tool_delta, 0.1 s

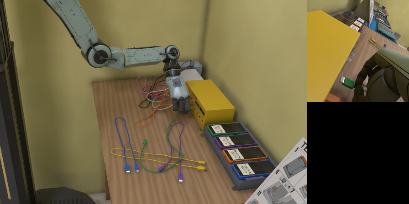R 171 798 1336, 14 99 -1, 16 -3 -99, 0, tips 20 49 130, 26 63 131, 8 53 82, -13 50 73. Base. Camera 830, 2 49 87, 100 -5 0

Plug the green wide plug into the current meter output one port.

R500502496493484506500t504514492i502488492m500500498r500500498 B500500500
